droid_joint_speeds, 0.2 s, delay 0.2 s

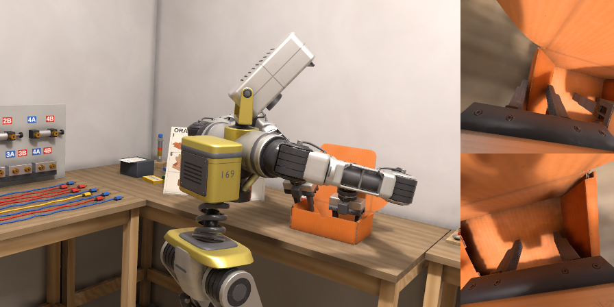R joints 77 36 -89 106 71 -81 52, 439 -106 16, 14 5 -99, 32 -95 0, 64. L joints 100 19 -111 122 -116 80 -52, 392 44 60, 44 6 -90, 32 -94 9, 37. Torso joints 397. Base. Camera -888 -1147 538, 60 78 -17, 80 -60 7

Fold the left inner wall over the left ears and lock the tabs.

[0.00, 0.00, 0.00, 0.00, 0.00, 0.00, -0.01, 0.42, -0.06, -0.06, -0.10, -0.04, -0.04, 0.04, -0.01, 0.87, 0.000, 0.000, 0.000, 0.00]
